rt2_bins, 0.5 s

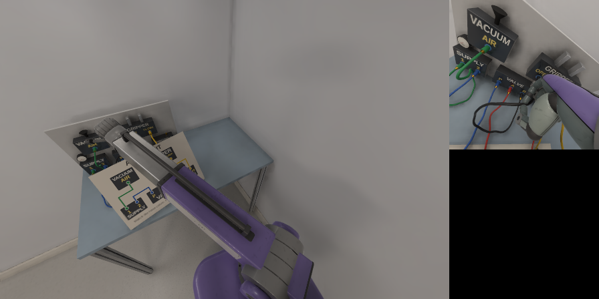R 706 398 207, -8 7 -99, 100 -3 -9, 0, tips 18 38 104, 20 55 104, 7 33 70, -8 28 64, -17 31 56. Base. Camera 32 143 775, 65 -26 -72, -37 -93 0

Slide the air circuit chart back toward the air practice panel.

0 127 124 127 128 134 177 255 128 128 128 128 128 128 128 128 128 128 128 128 128 128 128 128 128 128
